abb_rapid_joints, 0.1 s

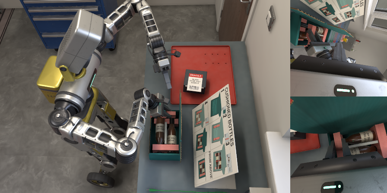R joints 86 15 -100 109 -133 80 91, 453 25 127, 57 10 -82, 17 -98 0, 20. L joints 109 59 -101 123 -82 32 92, 446 68 310, 41 -74 -54, 23 -49 84, 0. Torso joints 446. Base. Camera 587 -654 1438, -18 49 -85, 97 23 -7
T_ROB_R: MoveAbsJ [85.6,15.2,-99.6,109.5,-133.2,79.9,91.2], vmax, fine, tool0;
T_ROB_R: g_MoveTo 20.4;
T_ROB_L: MoveAbsJ [108.6,59.4,-100.5,123.1,-82.4,31.9,91.6], vmax, fine, tool0;
T_ROB_L: g_MoveTo 0.0;
Set_torso [446.2];
Set_base [0.0,0.0,0.0];

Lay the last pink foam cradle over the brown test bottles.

T_ROB_R: MoveAbsJ [85.6,15.3,-99.6,109.5,-133.2,79.8,91.3], vmax, fine, tool0;
T_ROB_R: g_MoveTo 17.8;
T_ROB_L: MoveAbsJ [109.8,56.5,-99.3,120.9,-82.4,35.1,84.1], vmax, fine, tool0;
T_ROB_L: g_MoveTo 0.8;
